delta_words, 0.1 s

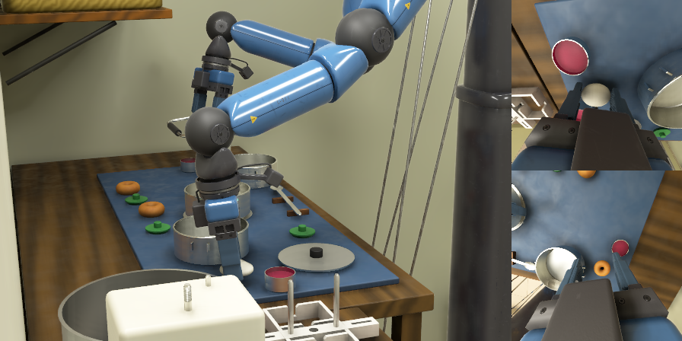R -123 380 1885, -19 97 -17, -67 0 74, 58. L -44 482 1218, 14 99 0, -4 1 100, 53. Base. Camera 523, 0 26 97, 100 1 0

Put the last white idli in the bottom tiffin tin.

R right 0 L right 10 up 20 away 16 cw 3 tipright 1 close 4 B500500500
